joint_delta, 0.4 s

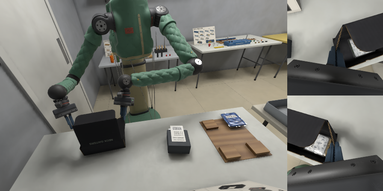R joints -6 41 12 115 48 -74 -16, 666 -530 181, 57 15 -81, 39 -92 10, 2. L joints 57 11 -84 102 27 -76 51, 700 -247 181, 52 -29 -81, -59 -80 -10, 2. Torso joints 842. Base. Camera 1259 -243 709, -79 19 -58, 28 96 -8

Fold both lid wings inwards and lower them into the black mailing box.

R476410523547360525634498 L460463498498371419667498 B500500500
